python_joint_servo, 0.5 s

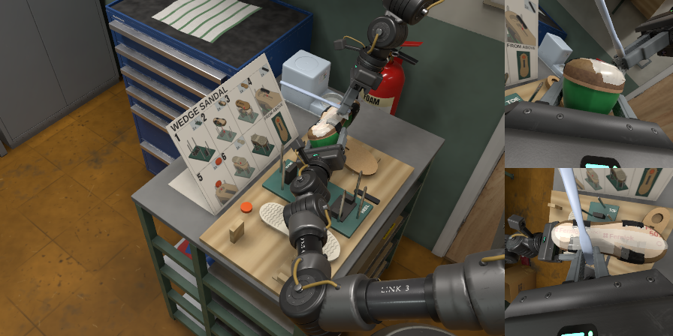R joints 108 38 -112 113 -50 2 -33, 542 -166 315, 22 37 -90, 35 -89 -28, 17. L joints 51 18 -80 85 -4 10 -100, 554 -124 243, 24 -97 -6, -85 -24 47, 73. Torso joints 877. Base. Camera 251 726 1096, 36 -56 -74, -85 -53 0
right.servo_j([1.889, 0.670, -1.958, 1.975, -0.875, 0.039, -0.572])
right.gripper.move(0.017)
left.servo_j([0.888, 0.313, -1.402, 1.484, -0.063, 0.174, -1.739])
left.gripper.move(0.073)
torso.move(0.877)
base.move(0.000, 0.000, 0.000)

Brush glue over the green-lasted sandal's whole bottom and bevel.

right.servo_j([1.849, 0.990, -2.022, 2.004, -0.762, 0.025, -0.816])
right.gripper.move(0.000)
left.servo_j([0.884, 0.308, -1.402, 1.482, -0.058, 0.175, -1.742])
left.gripper.move(0.065)
